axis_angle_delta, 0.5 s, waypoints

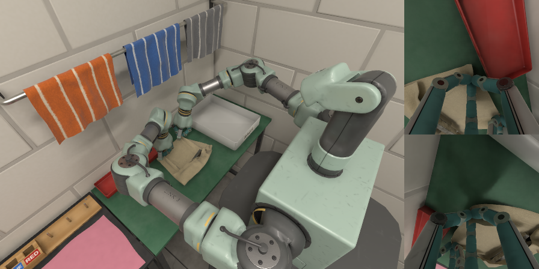R 610 -129 859, 16 18 -97, -99 -1 -16, 0, tips 0 -7 142, 8 2 143, -8 4 142. L 595 3 857, 15 1 -99, 98 9 15, 1, tips 0 8 143, 8 -4 143, -7 -5 143. Base. Camera 49 362 1625, 45 -53 -72, -78 -62 -3

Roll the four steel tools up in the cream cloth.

right position: -1.8 -0.1 3.3; gripper: 2.7; thumb: 0.0 2.2 -1.5; index: -3.1 -1.4 -2.8; middle: 2.9 -1.6 -2.6
left position: -1.9 0.1 3.3; gripper: 2.7; thumb: 0.0 -2.2 -1.6; index: -3.0 1.6 -2.6; middle: 2.9 1.7 -2.7
base: 0.0 0.0 0.0
